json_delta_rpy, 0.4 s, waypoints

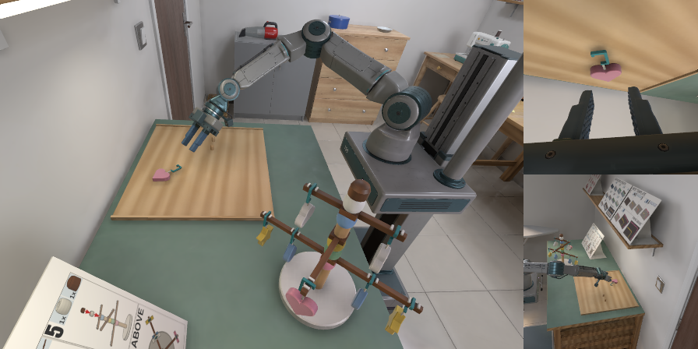R 741 -20 97, 55 49 -68, -66 75 0, 36. Base. Camera 586 721 597, -10 -76 -64, -99 6 8

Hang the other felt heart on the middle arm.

{"arm": {"position": {"x": 17.3, "y": -2.7, "z": -38.5}, "rotation": {"roll": 0.3, "pitch": -1.2, "yaw": 2.0}}, "base": {"forward": 0.1, "left": 0.0, "turn_left": 0.0}}
